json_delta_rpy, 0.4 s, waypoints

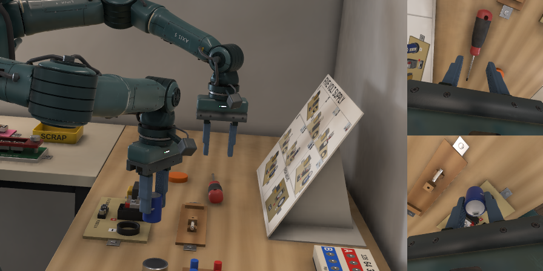R 445 -136 888, 0 0 -100, -60 -80 0, 34. L 589 131 921, 0 0 -100, -100 3 0, 44. Base. Camera 425 -1329 1346, 8 96 -26, 99 -7 7

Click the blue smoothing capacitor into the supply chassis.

{"right": {"position": {"x": -34.6, "y": 7.2, "z": -2.1}, "rotation": {"roll": 0.0, "pitch": -0.2, "yaw": 33.2}, "grip": 0.00}, "left": {"position": {"x": 0.9, "y": -0.2, "z": -0.3}, "rotation": {"roll": 0.0, "pitch": 0.1, "yaw": -0.1}}, "base": {"forward": -0.1, "left": 0.0, "turn_left": 0.0}}
